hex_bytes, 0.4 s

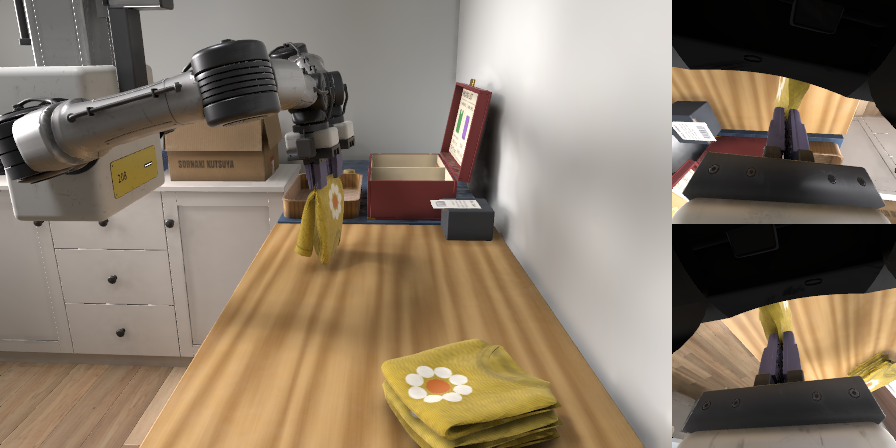R -40 239 1024, 11 99 -3, 94 -11 -31, 4. L -8 240 1125, 10 99 -3, -95 11 30, 5. Base. Camera 427, 0 31 95, 100 1 0

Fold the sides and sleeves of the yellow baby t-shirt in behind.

7FC83D6F9711801800FFF7FF7C46F48FF804809FFF800800800
